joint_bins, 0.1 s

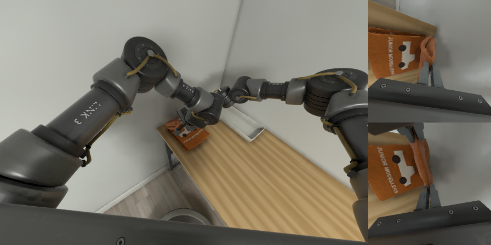R joints 91 18 -114 82 -26 -2 16, 663 -20 184, 36 55 -76, 53 55 65, 6. L joints 100 -16 -128 87 -80 -16 148, 580 60 183, 55 37 -75, 53 55 65, 7. Torso joints 776. Base. Head 5 50. Camera 127 6 707, 64 6 -77, 9 -100 0

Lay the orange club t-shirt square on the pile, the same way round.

128 129 127 130 127 127 128 11 126 127 129 128 128 128 130 19 128 128 128 128 128 128
